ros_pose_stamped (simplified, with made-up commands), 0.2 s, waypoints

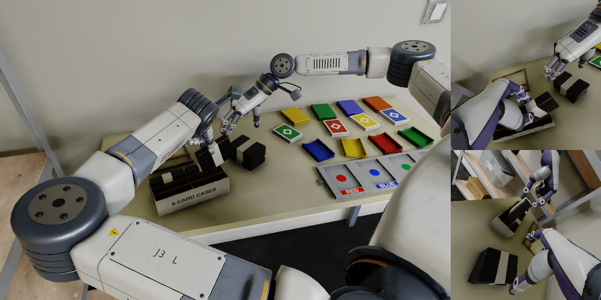R 636 -150 129, 20 8 -98, 20 97 12, 96, tips 15 -12 123, 24 106 124, 7 106 125, -10 40 66, -21 39 59. L 591 15 171, -7 -25 -96, -99 17 3, 17, tips 15 -30 124, 24 -62 126, 7 -62 125, -10 -42 56, -22 -42 51. Base. Camera 69 378 671, 60 -49 -63, -65 -76 -3
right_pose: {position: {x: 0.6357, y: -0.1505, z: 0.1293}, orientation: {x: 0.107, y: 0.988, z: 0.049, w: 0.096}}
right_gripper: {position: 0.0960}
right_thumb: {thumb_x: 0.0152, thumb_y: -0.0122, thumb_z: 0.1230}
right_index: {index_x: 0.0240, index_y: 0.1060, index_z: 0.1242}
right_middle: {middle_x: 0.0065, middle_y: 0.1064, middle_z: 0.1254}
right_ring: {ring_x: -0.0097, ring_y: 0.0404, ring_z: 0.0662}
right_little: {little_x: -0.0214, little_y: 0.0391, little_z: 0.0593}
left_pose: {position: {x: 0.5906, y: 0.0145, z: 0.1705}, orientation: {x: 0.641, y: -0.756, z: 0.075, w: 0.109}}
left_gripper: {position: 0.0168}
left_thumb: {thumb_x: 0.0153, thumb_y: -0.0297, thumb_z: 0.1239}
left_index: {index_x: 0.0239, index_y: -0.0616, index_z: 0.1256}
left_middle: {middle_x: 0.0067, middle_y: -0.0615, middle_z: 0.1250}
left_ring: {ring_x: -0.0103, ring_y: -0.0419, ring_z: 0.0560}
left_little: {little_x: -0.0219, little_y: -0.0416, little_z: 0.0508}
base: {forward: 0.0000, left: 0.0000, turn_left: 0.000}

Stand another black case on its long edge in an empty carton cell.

right_pose: {position: {x: 0.6410, y: -0.1550, z: 0.1220}, orientation: {x: 0.029, y: 0.998, z: 0.023, w: 0.049}}
right_thumb: {thumb_x: 0.0145, thumb_y: -0.0126, thumb_z: 0.1225}
right_index: {index_x: 0.0240, index_y: 0.1058, index_z: 0.1242}
right_ring: {ring_x: -0.0097, ring_y: 0.0405, ring_z: 0.0655}
right_little: {little_x: -0.0207, little_y: 0.0387, little_z: 0.0594}
left_pose: {position: {x: 0.5820, y: 0.0312, z: 0.1744}, orientation: {x: 0.620, y: -0.776, z: 0.102, w: 0.054}}
left_gripper: {position: 0.0021}
left_thumb: {thumb_x: 0.0163, thumb_y: -0.0434, thumb_z: 0.1203}
left_index: {index_x: 0.0227, index_y: -0.0543, index_z: 0.1234}
left_middle: {middle_x: 0.0063, middle_y: -0.0551, middle_z: 0.1224}
left_ring: {ring_x: -0.0106, ring_y: -0.0421, ring_z: 0.0559}
left_little: {little_x: -0.0212, little_y: -0.0408, little_z: 0.0511}
base: {forward: 0.0000, left: 0.0001, turn_left: 0.000}
